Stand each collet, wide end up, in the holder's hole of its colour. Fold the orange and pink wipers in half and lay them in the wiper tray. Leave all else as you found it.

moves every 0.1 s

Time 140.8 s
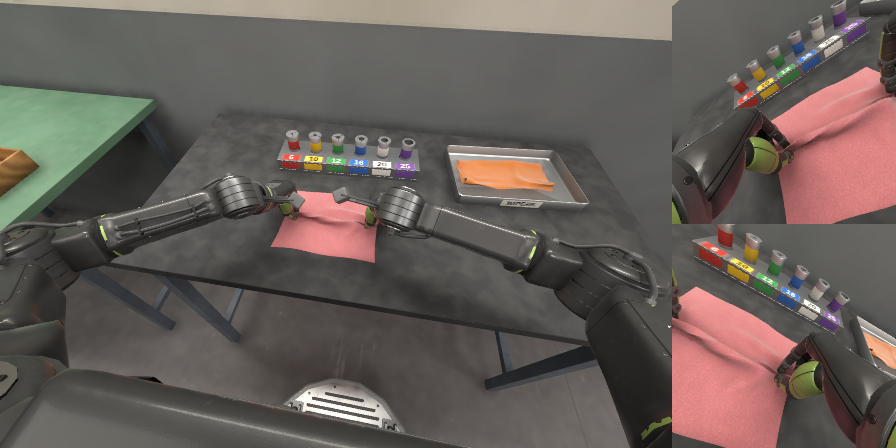C552 R521632352483598505519498598000t515539623i517553624m507544570r490540562l479539556e593584289 L475632360519598507481511402000t515461624i516446625m506456573r490460564l479461558e395582293 E510552

R501498499t501513495i502487495m500500497r500500497l500500498 Li501507498m500500497r500500497l501500497
Rt501511496i502489496m500500497l500500498 L501497499m500500497
R501497498t501509497i502491497m500500497r500501497l500501498 L501497499m500500497r500500497l501500498
Rt500508497i501492497m500500497l500501498 L501497499m500500497r500500497l500500498
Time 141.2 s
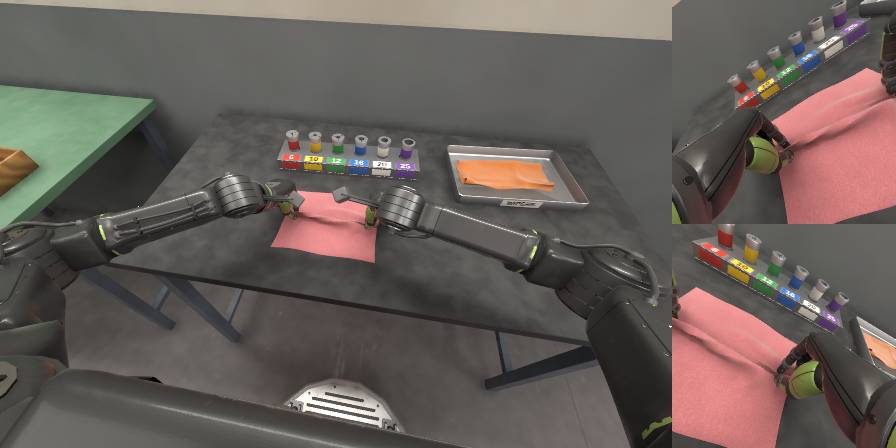C552 R521631352483598505519498598000t516538623i517553624m507544566r490540558l479540553e594584289 L475631360519598507481511402000t515461624i516447625m506456569r490460561l479461555e395582293 E510552

R501497499t500508498i501494498m500500497l500501498 L501497499t500493498m500500497
R501493499t500507498r500501498 L501493499m500500497r500499498l500499498
R500487499i501495498m500501498l500501499 L500487498m500500497
R500479499t500506498r499501499 L500479498r499499499
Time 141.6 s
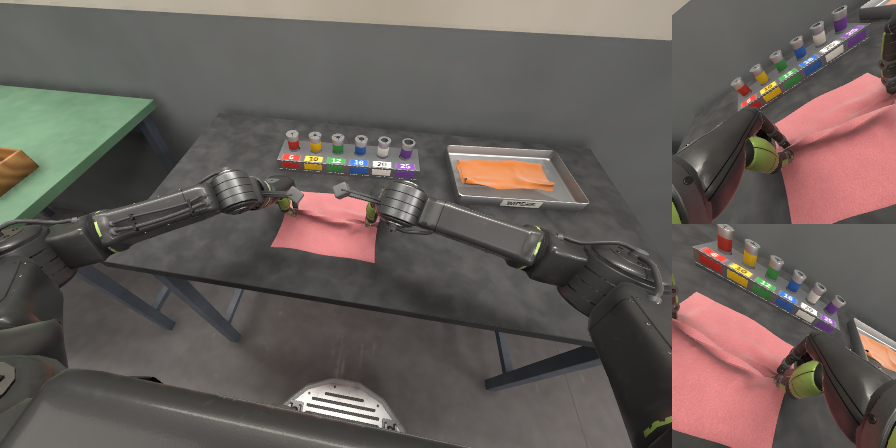C552 R521627352483598505519498598000t516538624i517553624m507545563r490541556l478541551e594583289 L475627360519598507482511402000t515461624i516447625m506456566r491459559l479460553e395581293 E510552

R500473499r499502500 L501473499m500499498r499499499l500499499
R501473499 L501473499t501493498
R501477499m500500501 L501476498r500499499
R501487499i500495499 L501485499
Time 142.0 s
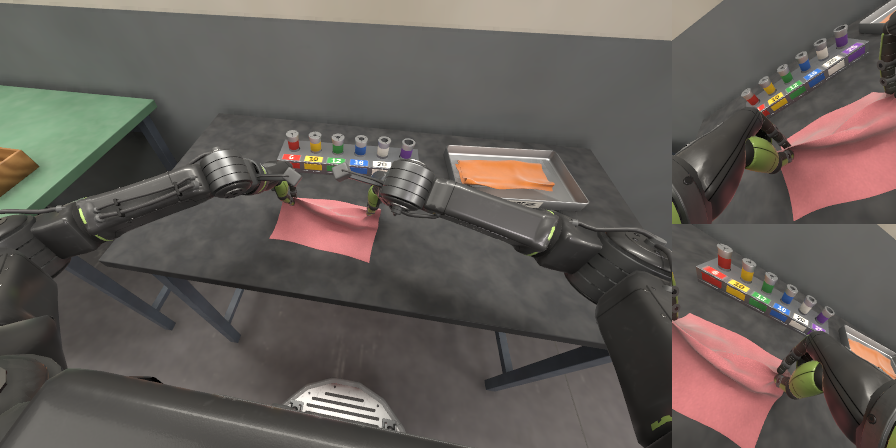C552 R521617352483598505519498598000t515539624i517553624m507545563r490543557l478541551e594578291 L475617360519598507482511402000t515461624i516447625m506455564r490458558l479459552e394577295 E510552

R501495499
Rl500500501 L501499499
Ri501495498
hold
Rl501500500
hold
L502499498
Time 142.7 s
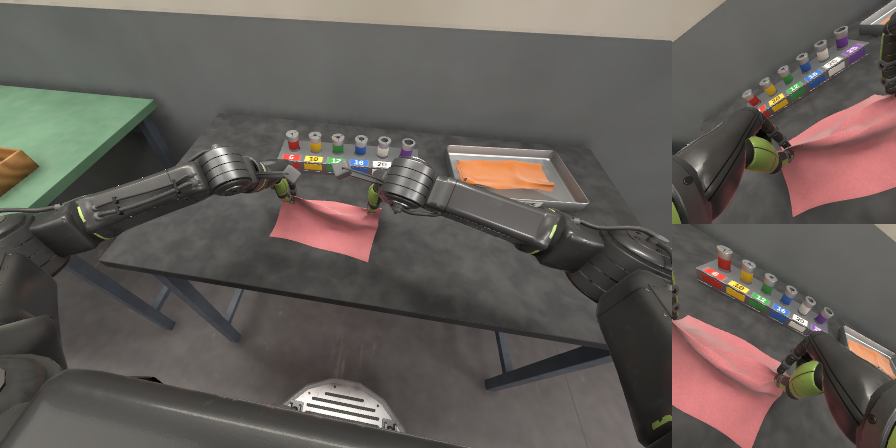C552 R521617352483598505519498598000t515539624i517553625m507545564r490543557l478542552e594577291 L475617360519598507481511402000t515461624i516447625m506455564r490458558l479459552e394576295 E510552

hold
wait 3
R500500498 L500500499
R500501497 L501502499
R500503495 L501504499
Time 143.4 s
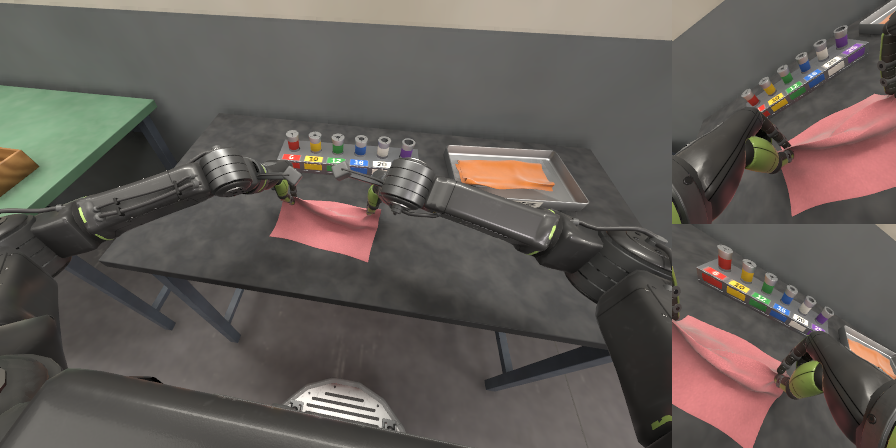C552 R521617352483598505519498598000t515539624i517553625m507545564r490543557l478542552e594578291 L475617359519598507481511402000t515461624i516447625m506455564r490458558l479459552e394577295 E510552

R500504494 L501505499
R500504494 L500506499
R500503494m500499501 L500506499
R500503494t500501499i500499499m500499503r500500502l500500501 L501506499
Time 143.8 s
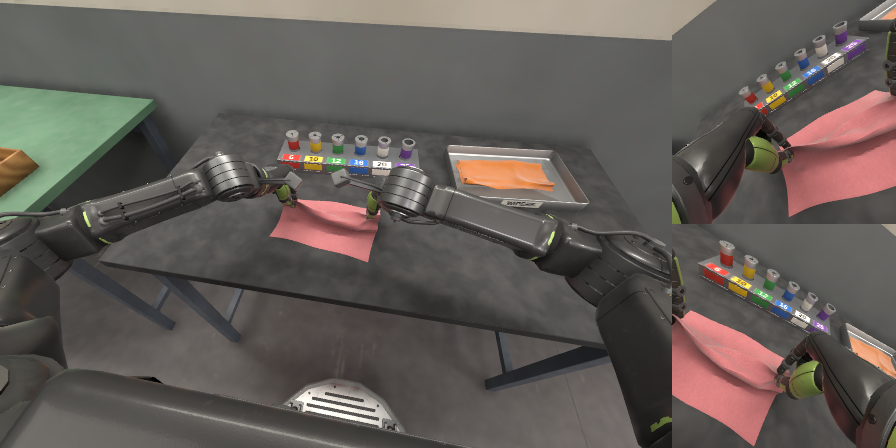C552 R521619350483598505519498598000t515539624i517553625m507545564r490543557l478542552e595579291 L475620360519598507481511402000t515461624i516447625m506455564r490458558l479459552e394578294 E510552

R500502494t500497500i499504500m500500504r501496504l500499503 L501506499
R500499495t500481501i499520501m500499505r501496506l501498506 L501505499
R500497496t500491501i499512501m500500503r500498506l500499504 L501503499
R500496496t500484501i499517501m500500502r500501504 L501502499i501507498
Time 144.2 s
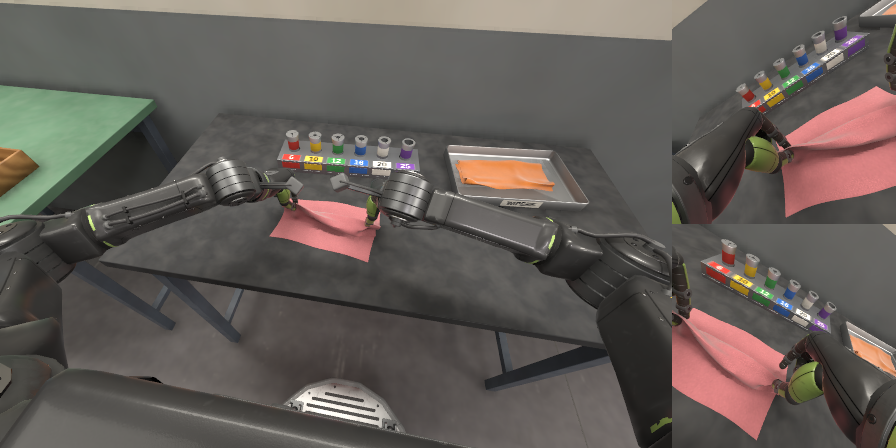C552 R520620348483598505519498598014t515527624i516567626m507544569r490539563l479540557e595579290 L475623360519598507481511402000t515461624i516447625m506455564r490458558l479459552e394579294 E510552

R500496496t500482500i500517500m500500502r500501503l500500502
Rt500483500i500516500
Rm499499504 Lt500492498
Rl500500501
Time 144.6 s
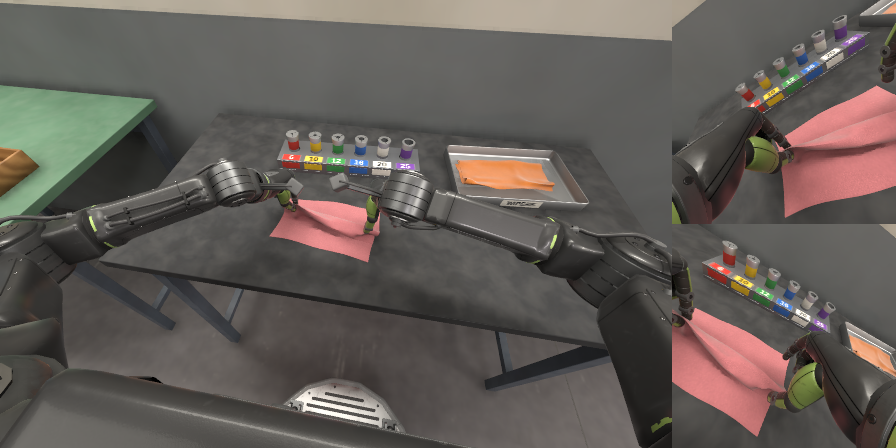C552 R520619347483598505519498598038t515510624i515584626m507544572r490540566l478540558e595579290 L475624360519598507481511402000t515462624i516448626m506455564r490458558l479459552e395579294 E510552

Rl500499501 Li501507497
R500499498t500508500i500496500 Lt501491497
R499502490503500499500t500506500
R497505481507500499500t500510500i500491500e502512493
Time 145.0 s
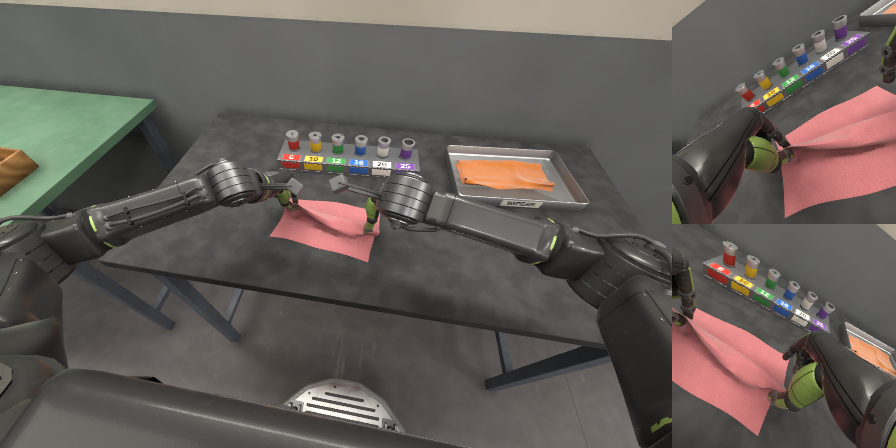C552 R520620346484598507519496598033t515514624i515581626m506543574r490540566l478539559e595580290 L476624360519598507481511402000t515460624i516447626m506455564r490458558l479459552e395579294 E510552

R495506476509500499500t500510500i500488500
R495506475509500498500t500510500i500488500
R495508477508500498500t500509500i500487500e500502499
R495512480507500499500t500510500i500493500e500476512
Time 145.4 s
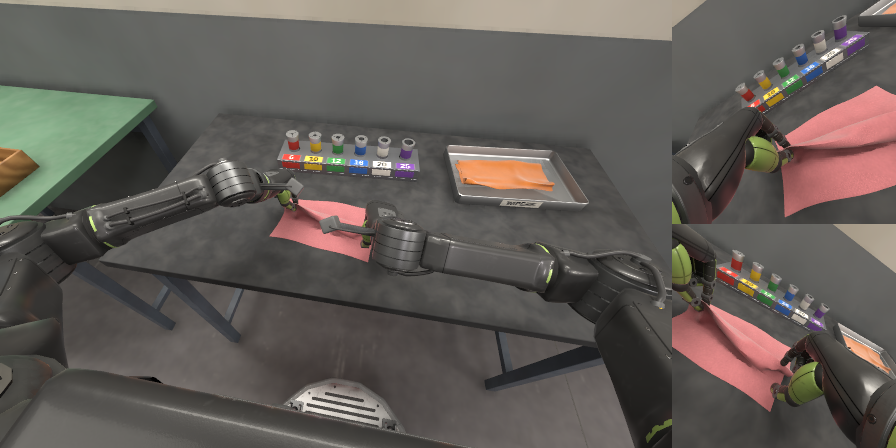C552 R518623336486597520519483597016t515525625i516568626m506543574r490540566l478539559e596584288 L475623360519598507481511402000t515460624i516447626m506455564r490458558l479459552e395579294 E510552

R498516488t500506500i500493500e498465517
R501518495t500504500e495471514
R500516498t500502499i500495499e494481510
R500512499t501510497i502489496m500500498r500500499l501500499e494488507
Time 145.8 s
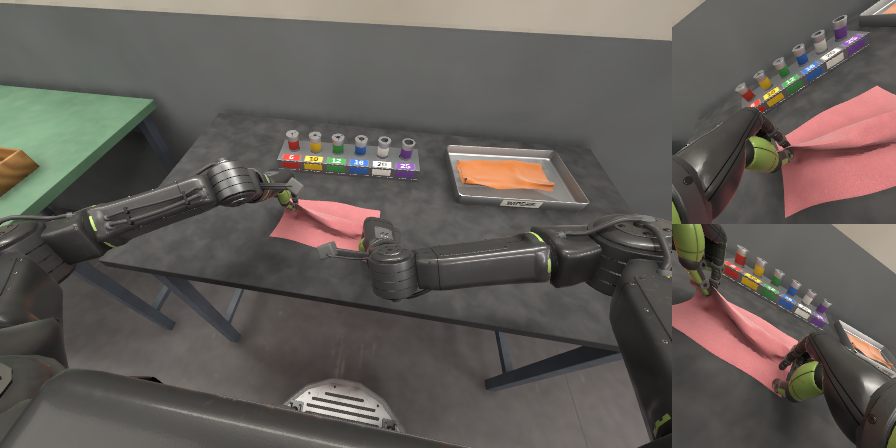C552 R517631333486596524519479596006t515531624i516561626m506543574r490540566l478539559e594572294 L476624360519598507481511402000t515460624i516447626m506455564r490458558l479459552e395579294 E510552

R501506499t500502500i500499500m500501500r499500500l501500500e496493504
R501502497m500500501
R500501493r500500501
R499501488t498496501e496497503
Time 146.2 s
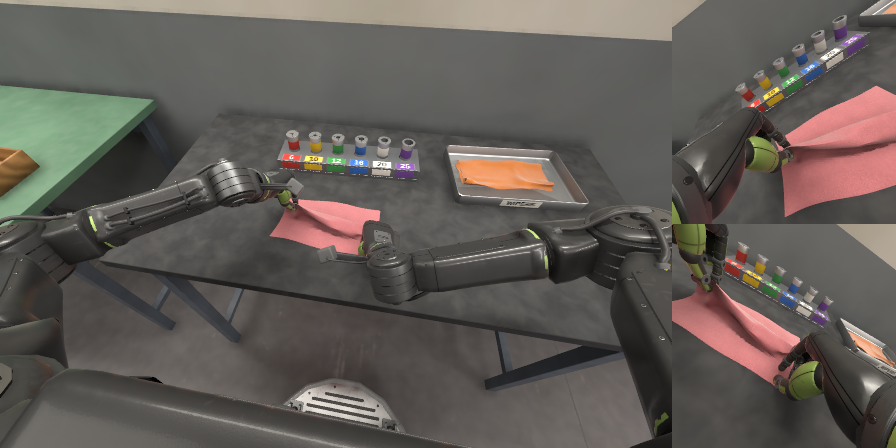C552 R517632332486596524519479596000t516537623i516560626m506543574r490540566l479539559e593570295 L476624360519598507481511402000t515460624i516447626m506455564r490458558l479459552e395579294 E510552

R498500483t498494502e493493505
R497500482t498492502e494496504
R497500482t498491502e494496504
R497499483t498491502e494496504
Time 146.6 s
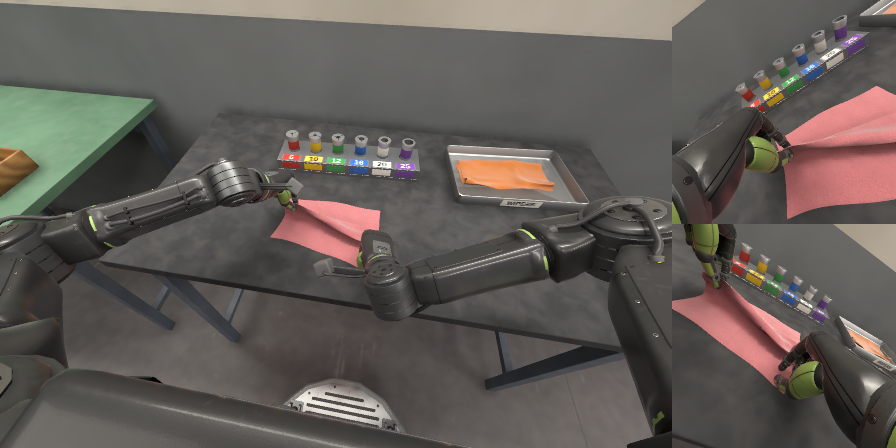C552 R516632326486596524519479596000t515537624i516560626m506543575r490540566l479539559e591567297 L476623360519598507481511402000t515460624i516447626m506455564r490458558l479459552e395579294 E510552

R498489489t498490502
R501479497t498486502i499505500
R503475508497500500500t500491500i499507500
R505479518494500501500t501500499i499505500
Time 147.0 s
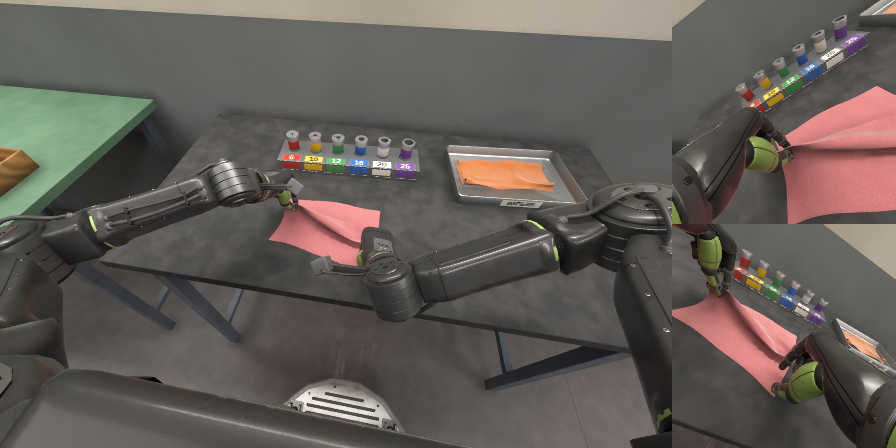C552 R516625325487597522519481596014t513524626i515563626m506543575r490540566l479539559e591562298 L476624360519598507481511402000t515460624i516447626m506455564r490458558l479459552e395579294 E510552

R506486526492499502500t502493499i500513500
R508492530491500502500t501500499i500504499
R508495529492500502500t501489500i500513500
R507496525493500502500t500492500
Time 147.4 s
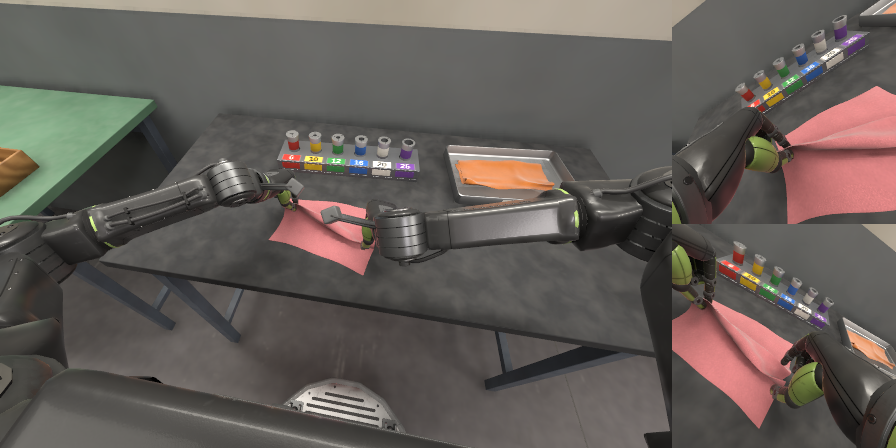C552 R518621337484598509519494598022t515521625i515572625m506543575r490540566l479539559e595556296 L476624360519598507481511402000t515460624i516447626m506455564r490458558l479459552e395579294 E510552

R504497514496500501500
R502498503499500500500
hold
hold
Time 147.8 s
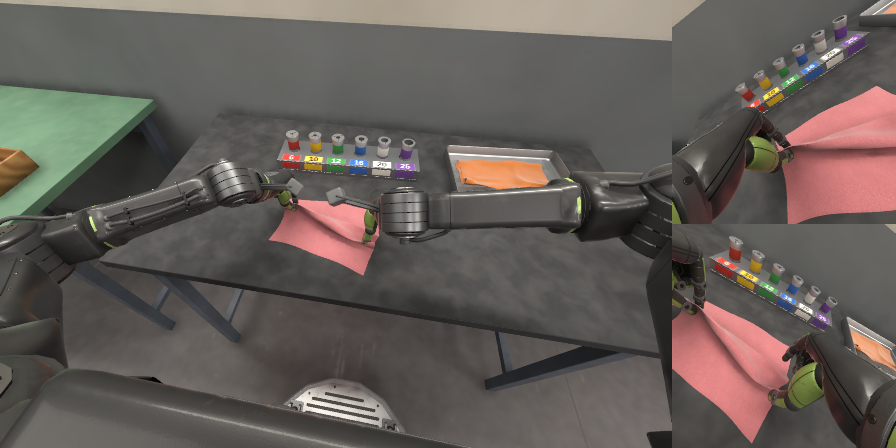C552 R519621341483598505519498598033t515513625i515580626m506543575r490540566l479539559e596555296 L476624360519598507481511402000t515460624i516447626m506455564r490458558l479459552e395579294 E510552

R496503501500506500500t500495500i500505500
R493508503500511500500t500493500i500507500
R495512502
R499515500500502500500 L500499499
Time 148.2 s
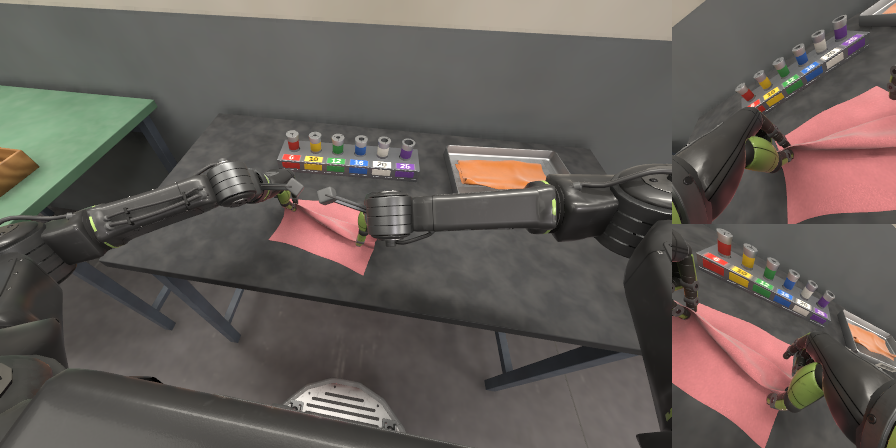C552 R517624342484599506528498596042t515508625i515586626m506543575r490540566l479539559e591558298 L476624360519598507481511402000t515460624i516447626m506455564r490458558l479459552e395579294 E510552

R501516499
R501514499
R501511498
R501507499t500504500i500497500
